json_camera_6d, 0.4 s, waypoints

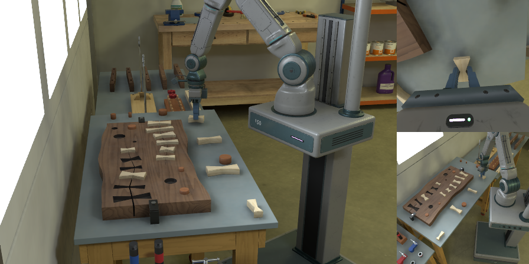R -9 -68 2071, 1 93 36, 10 -36 93, 21. Base. Camera 723, 0 -93 -36
{"arm": {"position": [-0.009, -0.068, 2.071], "rotation": [-0.995, -0.031, 0.096, 0.100, -0.360, 0.928], "gripper": 0.021}, "base": [0.000, 0.000, 0.000]}

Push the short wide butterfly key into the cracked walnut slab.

{"arm": {"position": [-0.029, -0.096, 2.007], "rotation": [-0.996, -0.028, 0.084, 0.088, -0.363, 0.928], "gripper": 0.001}, "base": [0.000, 0.000, 0.000]}
